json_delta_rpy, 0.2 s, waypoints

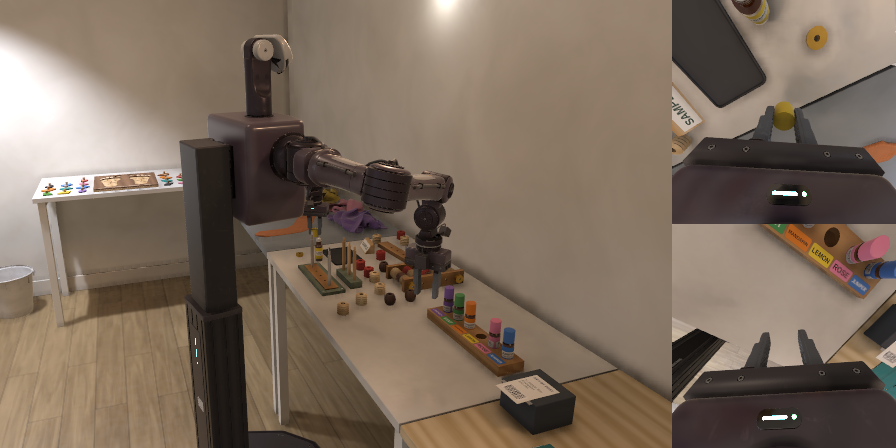R 333 -389 191, 0 0 -100, 41 -91 0, 40. L 516 505 77, 3 3 -100, -71 71 0, 28. Base. Camera -604 -1431 809, 51 81 -30, 85 -53 0

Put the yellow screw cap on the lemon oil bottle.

{"right": {"position": {"x": 0.1, "y": -0.4, "z": -0.2}}, "left": {"position": {"x": -6.2, "y": -14.2, "z": 47.1}, "rotation": {"roll": 1.1, "pitch": -1.1, "yaw": -1.0}, "grip": 0.01}}
